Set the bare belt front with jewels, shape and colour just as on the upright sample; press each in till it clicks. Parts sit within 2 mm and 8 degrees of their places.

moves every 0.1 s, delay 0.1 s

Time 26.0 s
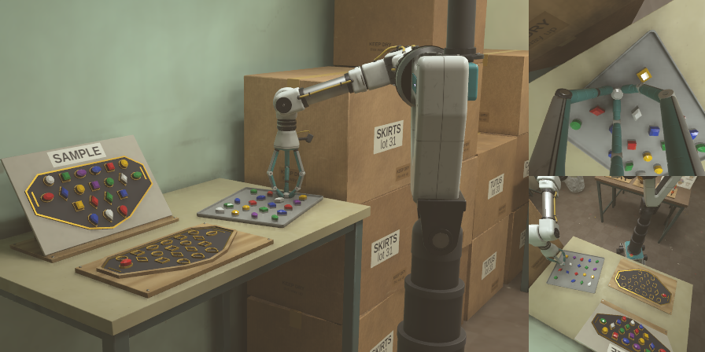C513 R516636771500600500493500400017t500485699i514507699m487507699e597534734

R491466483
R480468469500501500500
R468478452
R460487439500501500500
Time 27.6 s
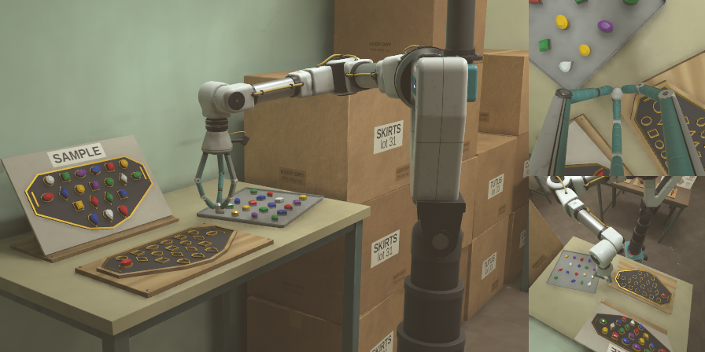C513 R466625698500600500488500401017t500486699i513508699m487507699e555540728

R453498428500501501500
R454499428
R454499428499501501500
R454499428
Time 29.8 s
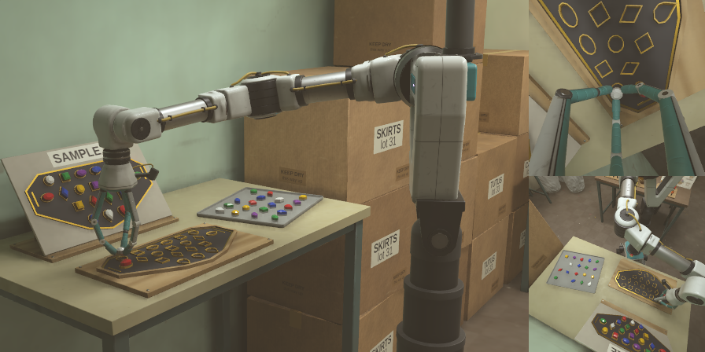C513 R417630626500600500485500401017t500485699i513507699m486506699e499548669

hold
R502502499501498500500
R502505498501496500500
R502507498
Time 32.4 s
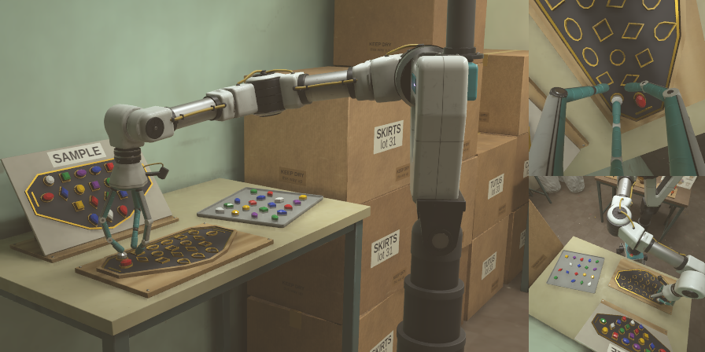C513 R422630628499600500489500401031t500477699i520511699m482510697e501547676

Rm497503504
hold
Rm496503505
Rm495504505
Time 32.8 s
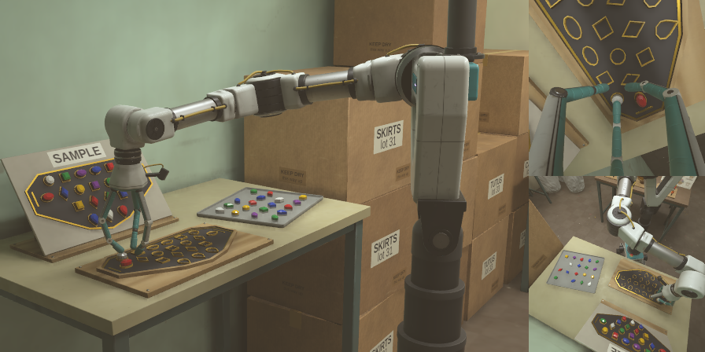C513 R422631628498600500489499401030t500477699i520511699m483510697e502548676

R505504502m494504505
R506492505501499498500
R512485515501497498500m494504505
R519481530501495498500m495502503
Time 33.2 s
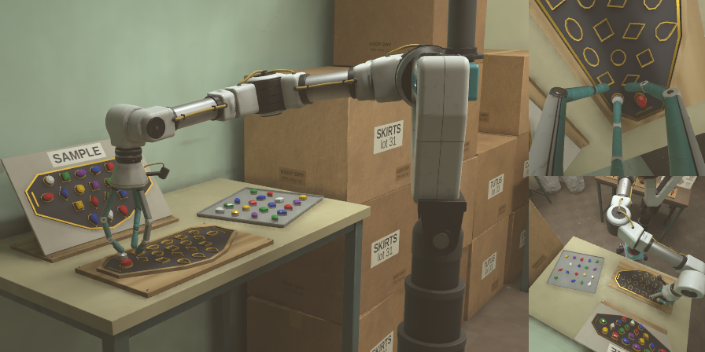C513 R423630629499600500489499401033t500477699i520511699m480512700e502547677

R528481547500493499500m500499499e524488547
R535487561500493500500m503497497
R540493570500492500500m504497497
R543498574500493499500
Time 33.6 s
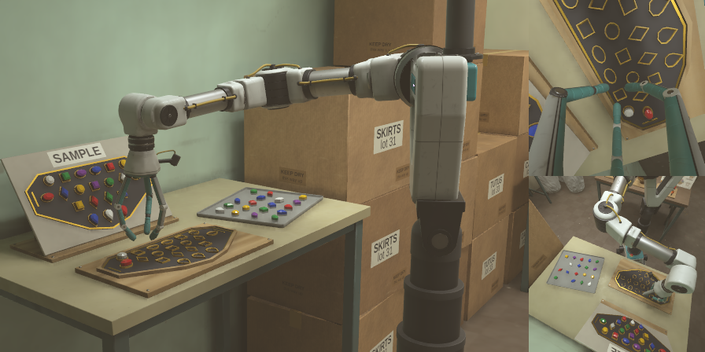C513 R430625642499600500495500400034t500477699i520511699m478513701e509544691

R544498575500493499500
R544499575500492499500e553494551
R543498575500492499500
R543498575500492499500
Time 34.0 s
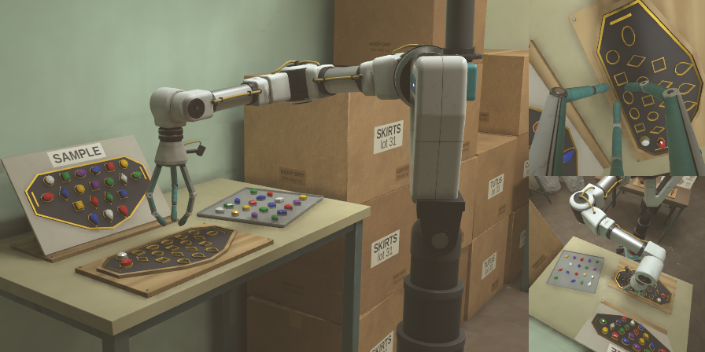C513 R444625667499600500504500400033t500477699i520511699m480511700e526543710

R543498575500493499500
R543499575501493500500
R543498575501493500500e555491528
R543498575501492500500
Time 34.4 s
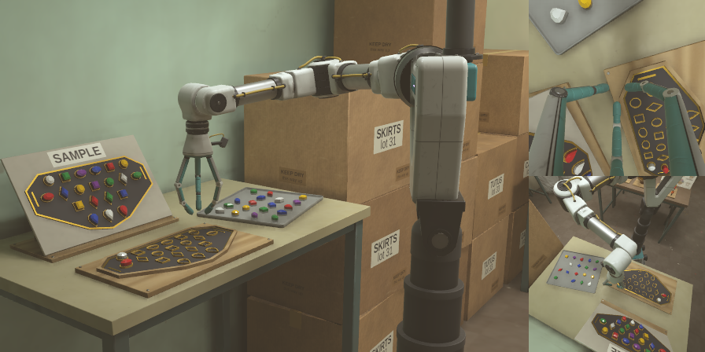C513 R458625692500600500512500401033t500477699i520511699m480511700e544541723

R543498575500492500500
R543499575500492500500
R543499576500493499500
R543499575501493499500
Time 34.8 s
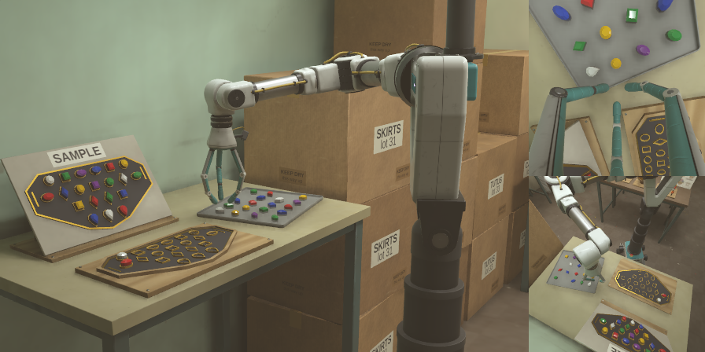C513 R472625717499600500521500402033t500477699i520511699m480511700e563538731

R543498575501493500500
R543498575501492500500
R541500572500492500500
R536504564500493500500
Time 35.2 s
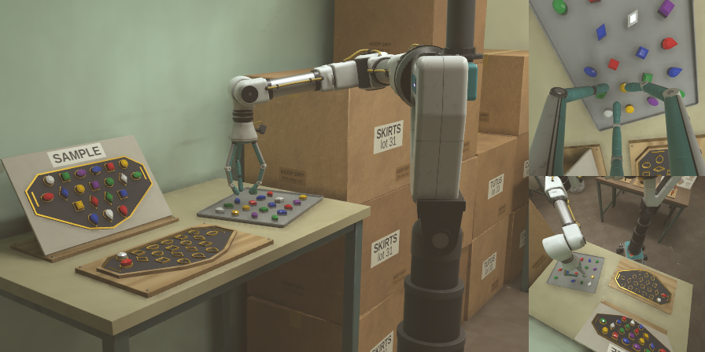C513 R485625743500600500529500404033t500477699i520511699m480511700e577537734

R529510550501493500500
R521515534501494500500
R513516520
R507510509501498500500
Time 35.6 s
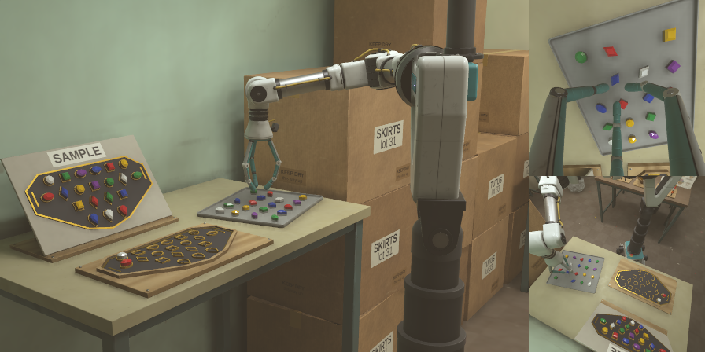C513 R496628761500600499537500407033t500477699i520511699m480511700e583536734

hold
hold
hold
hold
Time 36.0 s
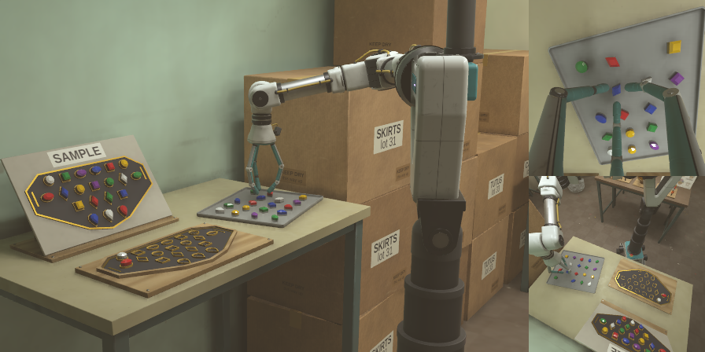C513 R497631764500600500539500408033t500477699i520511699m480511700e583537734

hold
R500499498
R500498497
hold
hold
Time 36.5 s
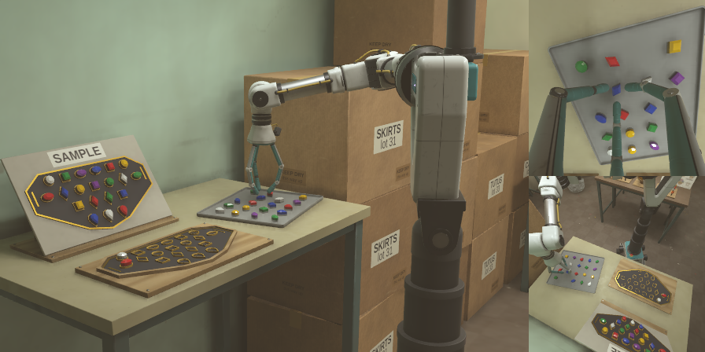C513 R497631764500600500539500408033t500477699i520511699m480511700e583537734

hold
hold
R501505499
R501511499
R501514499
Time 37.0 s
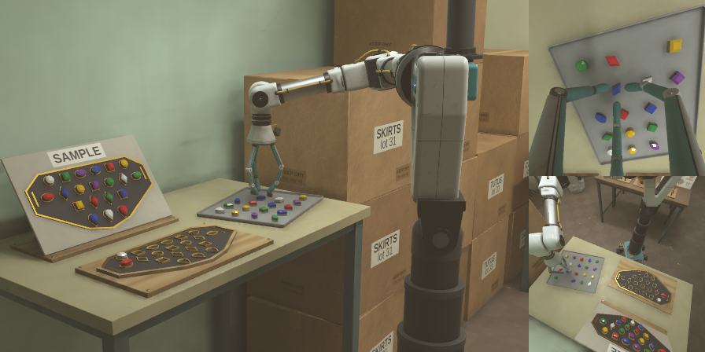C513 R497632763500600500539500408033t500477699i520511699m480511700e583537734

R501512499
R501508499
hold
hold
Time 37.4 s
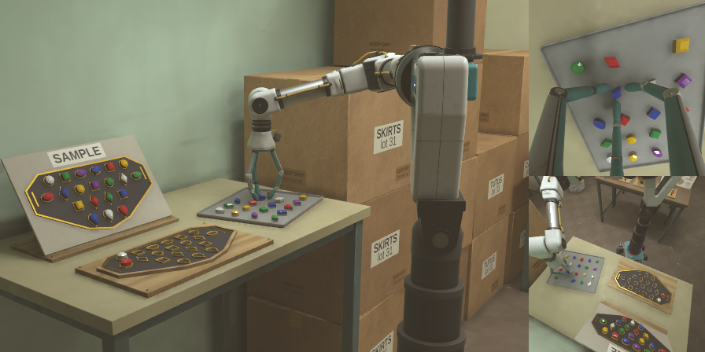C513 R497636764500600500539500408033t500477699i520511699m480511700e582538734

hold
R501498498
hold
Rt500505500i495498500m505497500
Rt500511500i490495500m510494500
Rt500511500i490494500m510494500
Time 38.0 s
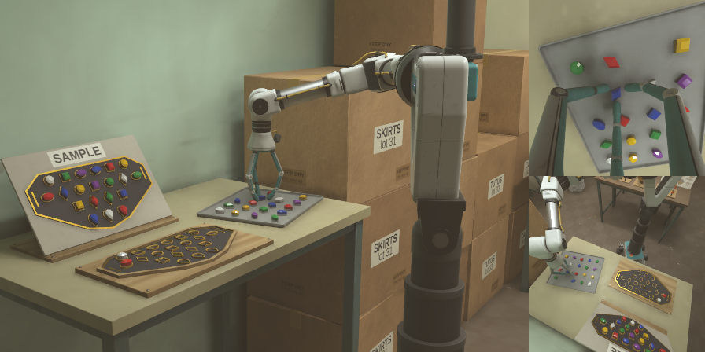C513 R497636763500600500539500408027t500480699i517510699m483510700e582538734

Rt500504499i495497498m506497498
Rt500505497i492495496m508495496
hold
Rt500508498i491495497m509494497
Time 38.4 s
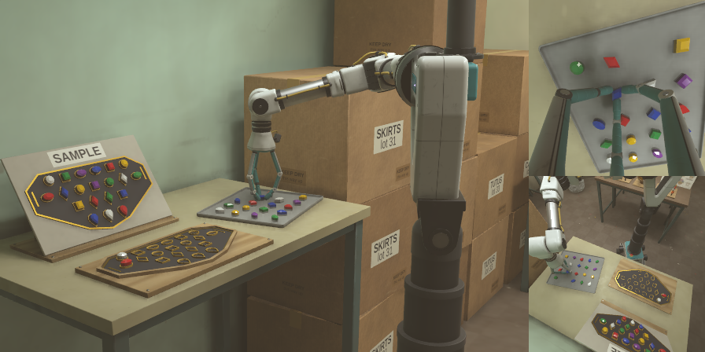C513 R497636763500600500539500408016t500485699i512507699m488507699e582538734

Ri492495498
hold
hold
hold
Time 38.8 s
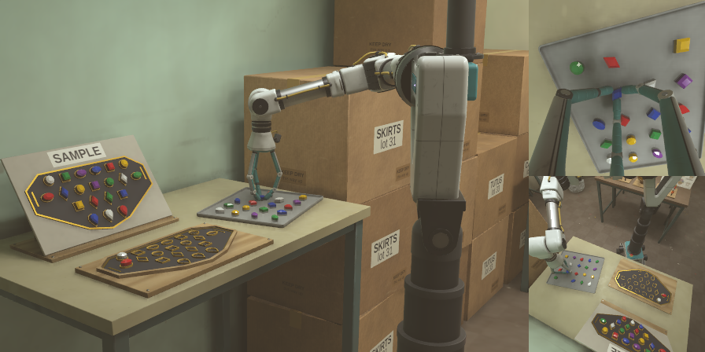C513 R497636763500600500539500408015t500486699i512508699m488507699e582538734

R500485498
R499472495500502500500
R492466481500506500500e498492501
R484469463500510500500
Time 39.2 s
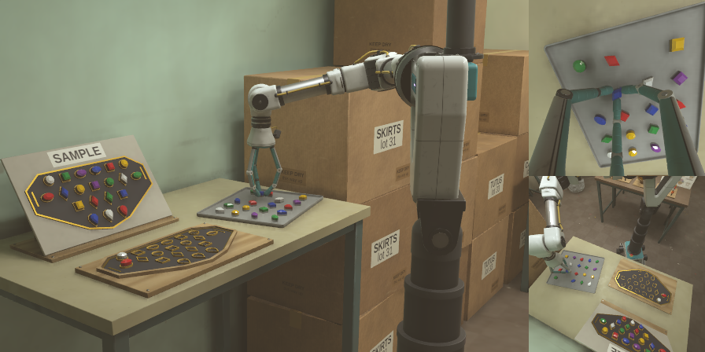C513 R497631763500600500538500407015t500486699i512508699m488507699e583537734

R474478444500513500500
R468487430500514500500
R464494423500515500500
R463497419499515500500
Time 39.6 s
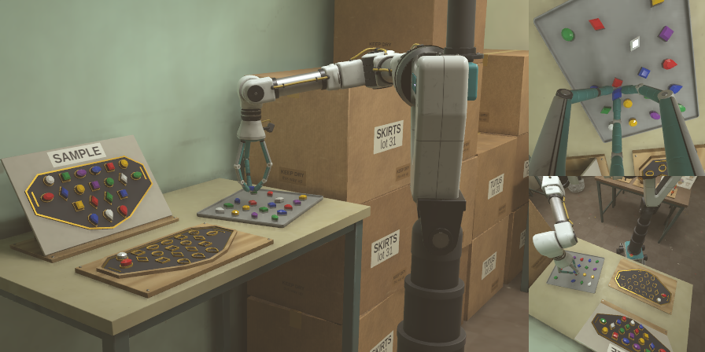C513 R488625745500600501524501403015t500486699i512508699m488507699e580536734

R463498419499515500500i492493497m508493497e460504493
R463498418499515500500
R463498419500516500500
R463499419500516500500
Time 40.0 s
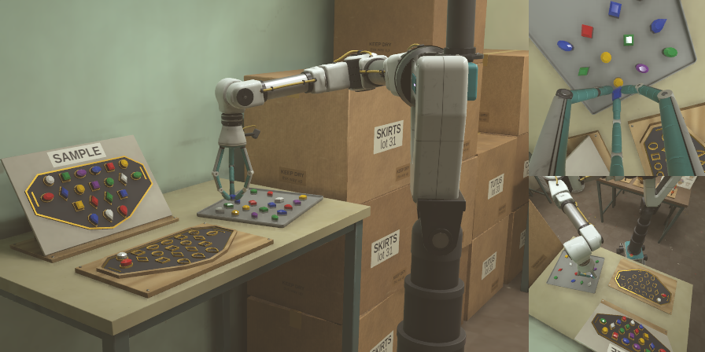C513 R475625719500600500507500400015t500485699i512507699m488507699e568537732

R462499419500515500500
R462499418499515500500
R462498418499515500500e445507473
R463498419499515500500e443506468
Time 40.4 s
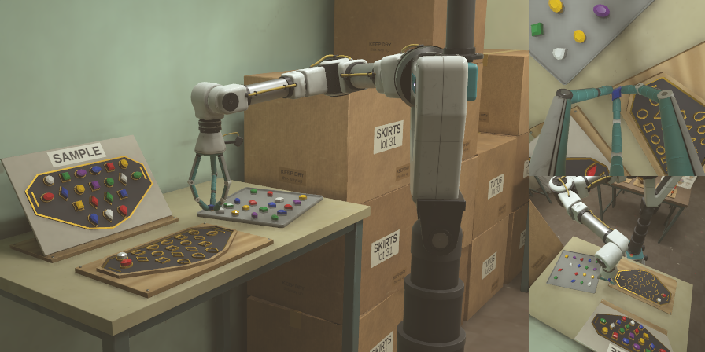C513 R462625693500600500490500401015t500485699i512507699m488507699e550540726

R463498419500515501500e442505463
R463498419500515501500
R463498418500515501500
R463499419500515501500
